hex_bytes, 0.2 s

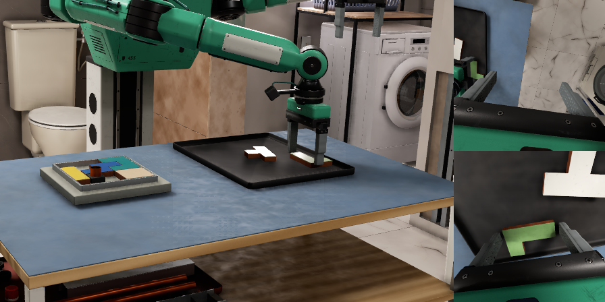R 198 450 1663, 0 100 0, -47 0 88, 100. L 335 195 1890, 0 100 0, 86 0 51, 110. Camera 476, 1 26 96, 100 -4 0

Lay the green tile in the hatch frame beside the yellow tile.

7FF8008007FC80680168F800800800800800800000
